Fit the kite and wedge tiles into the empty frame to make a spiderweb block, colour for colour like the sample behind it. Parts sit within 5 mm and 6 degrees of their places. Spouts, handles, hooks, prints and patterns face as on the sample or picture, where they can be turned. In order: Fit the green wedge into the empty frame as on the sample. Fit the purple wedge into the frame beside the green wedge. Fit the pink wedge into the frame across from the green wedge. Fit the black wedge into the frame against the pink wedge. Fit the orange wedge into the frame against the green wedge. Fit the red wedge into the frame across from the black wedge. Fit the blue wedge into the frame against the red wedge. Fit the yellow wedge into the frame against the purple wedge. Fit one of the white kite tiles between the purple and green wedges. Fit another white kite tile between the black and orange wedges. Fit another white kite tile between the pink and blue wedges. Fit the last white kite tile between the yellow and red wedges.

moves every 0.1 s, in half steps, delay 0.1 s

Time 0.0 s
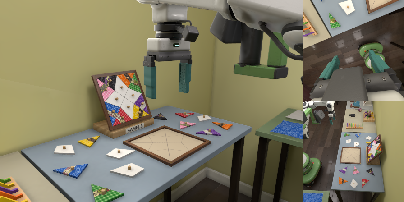C515 R511533393500600500581500558094e556493327

hold
B502499501
B508496504
B515493508
B522489511
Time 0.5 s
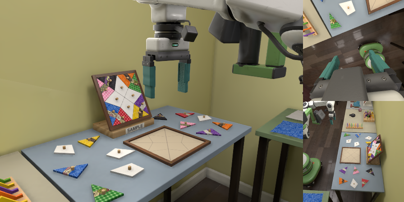C515 R510533395500600500581500559094e555493329

B528486514
B533484518
B537482520
B540480521
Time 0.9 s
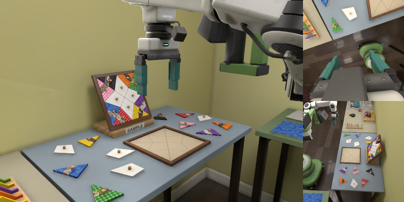C515 R503533403500600500577500563094e553493339

B541480521
B541480521
B540481520
B537482519
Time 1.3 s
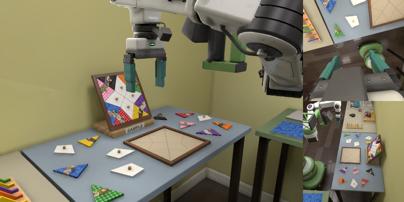C515 R495533413500600500573500568094e548493352

B532484517
B526487514
B520490510
B513494507
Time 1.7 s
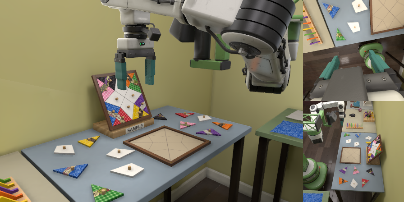C515 R489533419500600500570500571094e545493360

hold
hold
hold
hold
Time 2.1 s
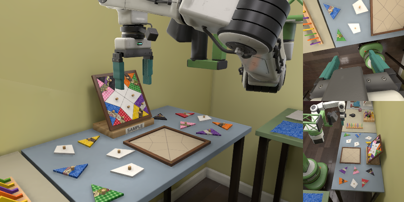C515 R489533419500600500570500572094e545493361

R489514491500498500460
R476532481500496500460
R462554472500494500460
R455568467500492500500e486538493
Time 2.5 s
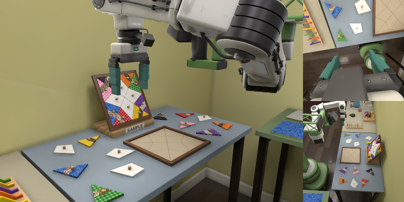C515 R484539415500600500568500573088e543497360

R451582466500492500460e486542493
R453590467498492501460e485548495
R457596469498492501460e485554495
R462598472500492500464e486552496
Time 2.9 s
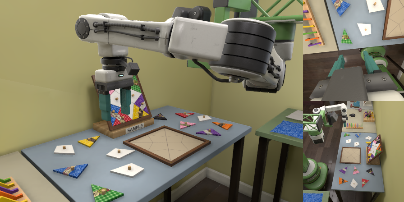C515 R474558408500600500563500577052e539507359

R468600475501492502500
R472602480500494503500
R477604483498494501500
R482606489500494500500e489558502
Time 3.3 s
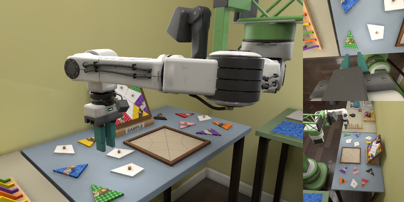C515 R468580404500600500559500580025e537520359

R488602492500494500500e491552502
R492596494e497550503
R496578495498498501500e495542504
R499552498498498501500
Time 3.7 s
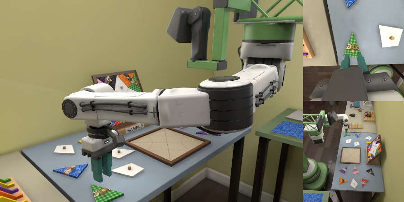C515 R466600402500600500557500582025e535530360

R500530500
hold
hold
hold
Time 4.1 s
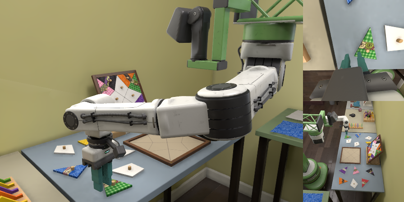C515 R466604402500600499557500582025e535533360

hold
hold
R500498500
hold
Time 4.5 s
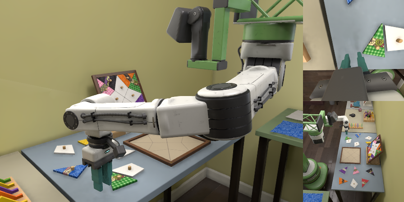C515 R466604402500600499557500582025e535532360

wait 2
R512498519
R522498540
R533500562
R538504570e488498508
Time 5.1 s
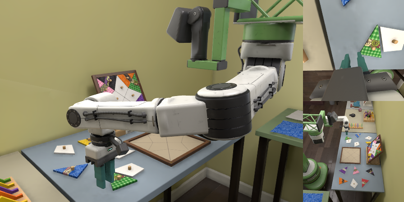C515 R469604408500600499556500583025e535533360

R534510563
R524516545
R512522526
R505524509
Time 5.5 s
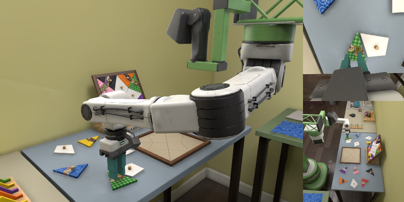C515 R475606420500600499557501582025e532534362

R500516500
hold
hold
R502498499500500500475
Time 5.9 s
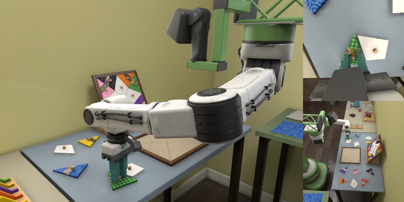C515 R475609420500600499557500582025e532536363

hold
hold
hold
hold
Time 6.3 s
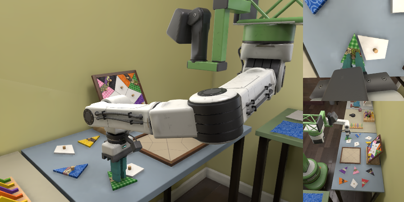C515 R475609420500600499557500582011e532536362

hold
hold
hold
R501478504
R505458512
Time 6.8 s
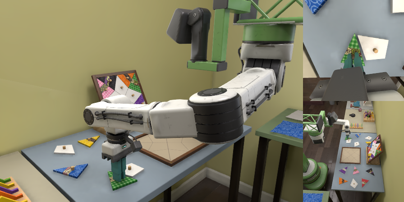C515 R475607420500600499557500582010e532535362

R519450537501502502500
R534458563502506499500
R546474585500508500500e467482526
R550490597500510500500e456490538
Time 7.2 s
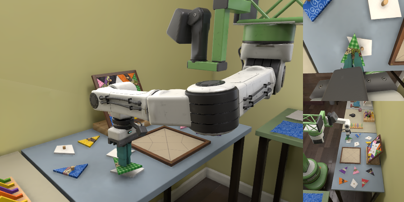C515 R481599432500600500559500581010e528531365

R553498603500510500500e452506545
R553500603502510499500e453536549
R553500603502510499500e453548555
R552500601500510500500e449542566
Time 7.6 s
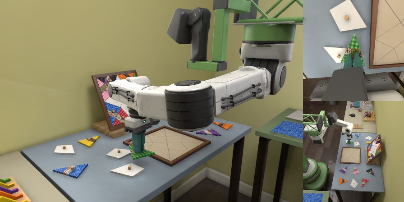C515 R492599454500600500565500576010e518536375

R554500601500510500500e448540575
R554500601500510500500e448530583
R553498603502510499500e446502590
R552498601500510500500e448494599
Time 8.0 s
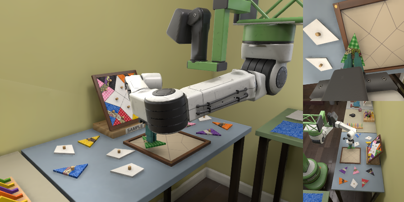C515 R504599475500600500570500571010e507541393

R553500600500510500500e455502603
R553500603502510499500e462506608
R552500601502508499500e469504613
R552500601500508500500
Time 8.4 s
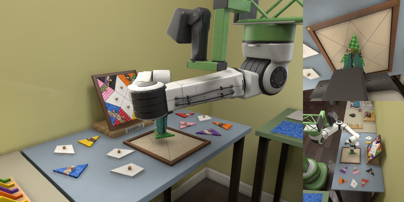C515 R515599497500600500575500566010e498541416

R550502597501510502500
R545508588503510500500
R534520563
R522528540500504500500
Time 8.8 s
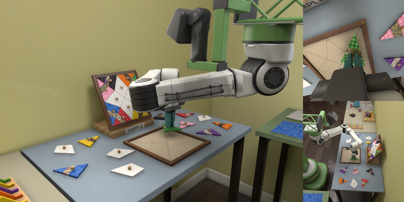C515 R524601515500600500579500561010e497544437

R509520516
R504508505
Re499494498
hold
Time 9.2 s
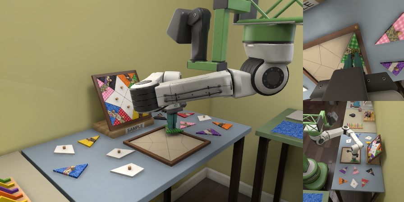C515 R526604517500600500580500560010e497545439

hold
hold
R497504500
R496508498500498500500
R496510498
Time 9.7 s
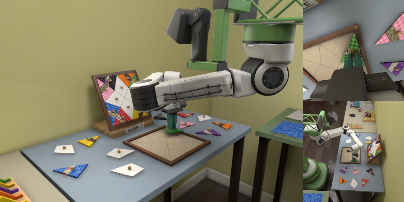C515 R525605517500600500580500561010e497545439

R500512500
R501512502
R503510503
hold
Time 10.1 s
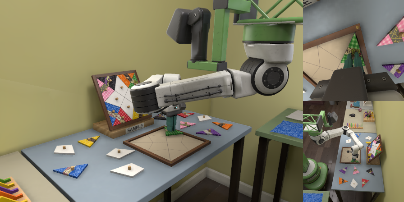C515 R525607517500600500579500561010e497547439

hold
hold
R500500500500500500515
hold
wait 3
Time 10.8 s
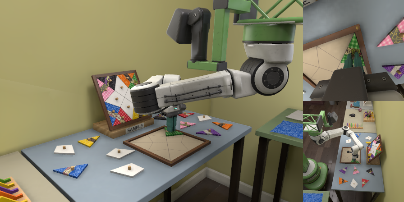C515 R525608517500600500579500561013e497547439

hold
hold
hold
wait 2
R506478500500502500500
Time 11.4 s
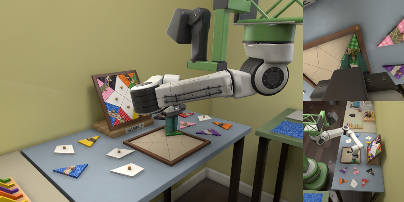C515 R525608517500600500579500561025e497547439

R514460501500508500500
R542456503500526500500
R571466505500546500500e499478538
R594478508500560500500e501484552
